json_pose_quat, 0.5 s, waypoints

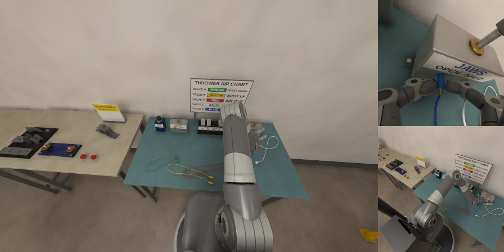R 724 -282 47, 75 -30 -59, 2 -88 47, 13, tips 0 -20 157, 30 127 155, 0 17 160, -30 126 156. Base. Head 6 49. Camera 18 165 916, 66 7 -75, 10 -99 0
{"arm": {"position": [0.724, -0.282, 0.047], "rotation": [0.217, 0.885, 0.109, 0.396], "gripper": 0.013, "thumb": [0.000, -0.020, 0.157], "index": [0.030, 0.127, 0.155], "middle": [0.000, 0.017, 0.160], "ring": [-0.030, 0.126, 0.156]}, "base": [0.000, 0.000, 0.000], "head": [0.102, 0.851]}

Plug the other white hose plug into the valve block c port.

{"arm": {"position": [0.723, -0.282, 0.048], "rotation": [0.216, 0.886, 0.109, 0.395], "gripper": 0.020, "thumb": [0.000, -0.023, 0.158], "index": [0.030, 0.125, 0.157], "middle": [0.000, 0.021, 0.160], "ring": [-0.030, 0.125, 0.157]}, "head": [0.100, 0.851]}
